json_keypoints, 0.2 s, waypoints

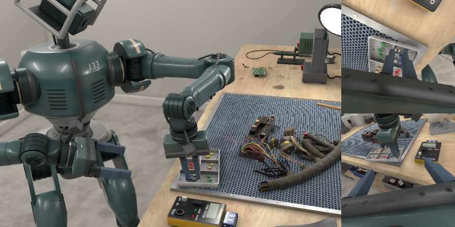R 463 9 107, 24 92 -31, 97 -26 0, 110. L 496 188 29, 1 16 -99, -56 -82 -14, 17. Camera 1310 -276 636, -81 41 -42, 46 89 -3
{"right": {"points": [434.3, -100.8, 144.8, 400.6, 26.0, 107.2, 526.2, -7.2, 107.0]}, "left": {"points": [495.2, 168.4, 147.5, 485.5, 173.1, 26.5, 506.1, 203.1, 31.6]}}

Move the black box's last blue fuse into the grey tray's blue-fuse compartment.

{"right": {"points": [434.4, -100.8, 144.9, 400.5, 25.9, 107.2, 526.2, -7.1, 107.1]}, "left": {"points": [495.2, 168.4, 153.5, 483.0, 169.4, 31.9, 508.6, 206.8, 38.3]}}
